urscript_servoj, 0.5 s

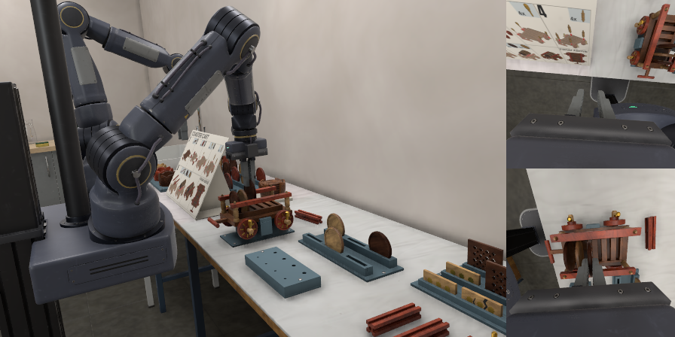R joints -13 49 28 96 -44 61 -26, 430 20 164, 0 0 -100, 100 0 0, 7. L joints 64 -10 59 119 -12 65 0, 319 264 292, 0 0 -100, -1 -100 0, 26. Torso joints 563. Base. Camera -44 -1048 440, 41 89 -20, 90 -43 -8
servoj([-0.2184, 0.8589, 0.4965, 1.6715, -0.7750, 1.0624, -0.4478]) # right
rq_move(239) # right
servoj([1.1092, -0.1822, 1.0292, 2.0714, -0.2129, 1.1407, -0.0051]) # left
rq_move(195) # left
set_torso([0.563])
set_base([0.000, 0.000, 0.0000])

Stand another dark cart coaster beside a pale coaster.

servoj([-0.2157, 0.8598, 0.4937, 1.6773, -0.7781, 1.0558, -0.4469]) # right
rq_move(255) # right
set_base([0.000, 0.000, 0.0002])
